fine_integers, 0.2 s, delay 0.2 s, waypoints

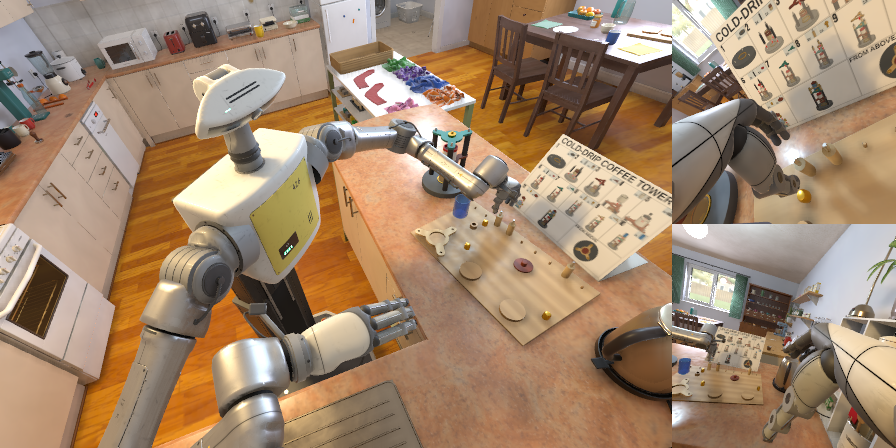R 410 -167 417, 18 61 -77, 74 43 52, 104, tips 9 -10 133, 25 112 135, 7 113 135, -11 113 131. L 594 563 105, 0 0 -100, -50 -87 0, 55, tips 13 -16 134, 26 -86 135, 7 -86 135, -11 -44 71. Base. Camera 529 -396 927, -40 58 -71, 88 45 -13
41021,-16708,41664,-12558,-25626,-10158,10370,876,-999,13307,2489,11228,13491,652,11271,13533,-1137,11312,13133,59443,56270,10470,-30331,8107,-44,5459,1287,-1553,13355,2561,-8627,13525,697,-8638,13533,-1080,-4373,7123,0,0,0

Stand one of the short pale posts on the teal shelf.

40996,-16705,41669,-12653,-25570,-10128,10370,877,-993,13308,2491,11221,13493,655,11266,13535,-1140,11305,13136,59399,56101,8325,-30330,8107,-44,4617,1387,-2103,13405,2561,-8072,13525,697,-8033,13533,-1079,-4373,7132,-3,2,5
